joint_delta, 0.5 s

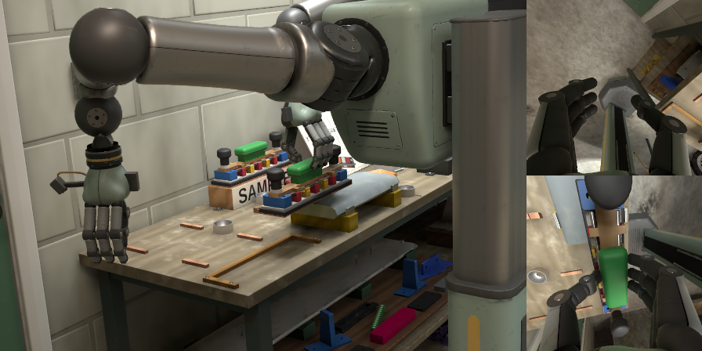R joints 117 40 -117 124 -71 23 -10, 398 -180 180, -19 3 -98, -98 0 19, 34, tips 0 -26 144, 23 26 147, 0 26 147, -23 26 147. L joints 130 73 -135 121 -79 7 -105, 414 396 157, 0 -2 -100, 50 -87 2, 50, tips 0 34 145, 23 -33 147, 0 -34 147, -23 -33 147. Torso joints 787. Base. Camera -568 1221 585, 60 -76 -25, -79 -60 -6

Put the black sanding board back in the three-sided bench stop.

R450345567458545495637485t500532485i500482495m500482495r500482494 L501501500501499500500501t500500500i500499500m500500500r500500500 B500500500
